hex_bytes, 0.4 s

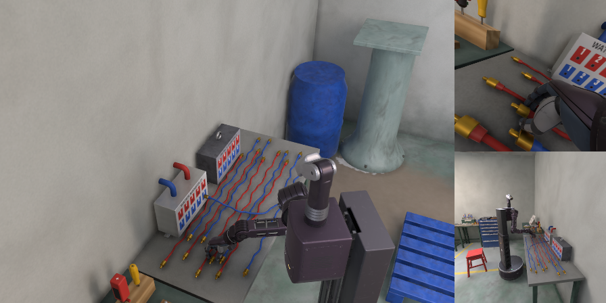R -100 1494 1169, -19 95 -25, -90 -6 44, 22, tips 12 22 104, 20 57 105, 5 56 105, -9 34 55, -18 33 50. Base. Camera 1508, -2 62 78, 100 3 0

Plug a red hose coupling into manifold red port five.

800800800800800800DC880585380A8007CD8008027B78088008008008008008007FD8017FE
